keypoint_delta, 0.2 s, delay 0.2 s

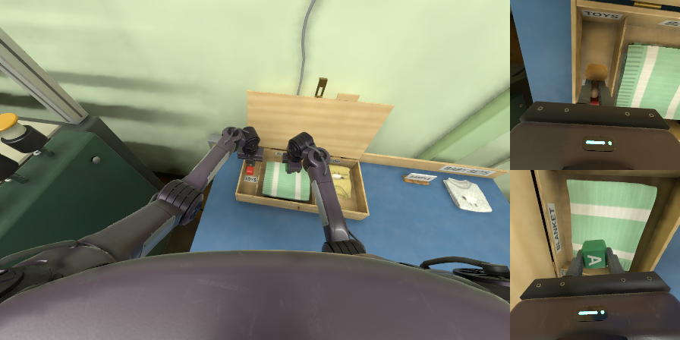R 155 643 426, 0 98 21, 0 21 -98, 39. L -18 689 476, 2 99 11, 99 0 -16, 13. Base. Head 0 57. Camera 785, 0 84 54, 100 0 0

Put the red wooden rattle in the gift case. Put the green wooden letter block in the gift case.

R500500500500501494500498506 L505509507496500497505500497 B500500500
